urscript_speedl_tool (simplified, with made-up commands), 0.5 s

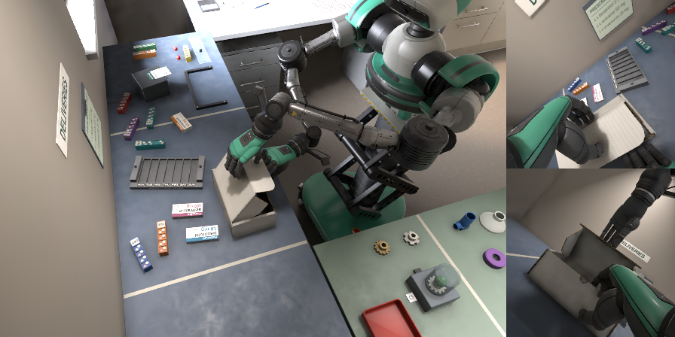R 37 869 654, -58 72 -38, -60 -69 -41, 24, tips 15 20 125, 15 74 126, 7 44 74, -10 40 66, -22 40 59. L -15 739 614, 12 99 5, 93 -13 33, 45, tips 15 -16 124, 21 -76 125, 4 -76 125, -13 -77 122, -28 -79 109. Base. Camera 922, 1 78 63, 100 -1 0

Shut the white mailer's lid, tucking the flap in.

right: speedl(in_tool([0.000, -0.001, 0.000, 0.00, 0.00, 0.00]), a=5)
right: rq_move(191)
right: set_thumb([0.000, 0.000, 0.000])
right: set_index([0.000, 0.001, -0.002])
right: set_middle([0.000, 0.000, 0.000])
right: set_ring([0.000, 0.000, 0.000])
right: set_little([0.000, 0.000, 0.000])
left: speedl(in_tool([-0.002, -0.037, 0.055, -0.01, 0.00, 0.00]), a=5)
left: rq_move(168)
left: set_thumb([0.000, -0.002, 0.000])
left: set_index([0.000, 0.000, 0.000])
left: set_middle([0.000, 0.000, 0.000])
left: set_ring([0.000, 0.003, 0.000])
left: set_little([0.000, 0.004, 0.000])
set_base([0.000, 0.000, 0.000])
